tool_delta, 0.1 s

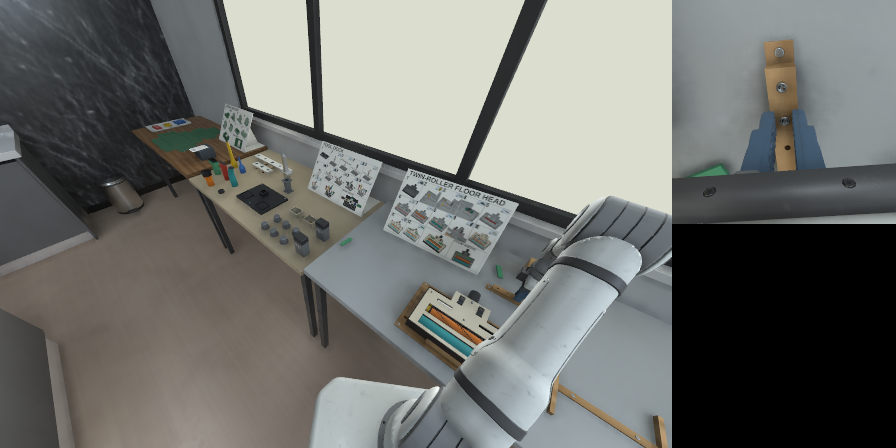R 636 702 417, 0 100 0, -67 0 -74, 14. Base. Camera 735, 0 66 75, 100 0 0

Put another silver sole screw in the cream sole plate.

R500500501500500500496 B500500500
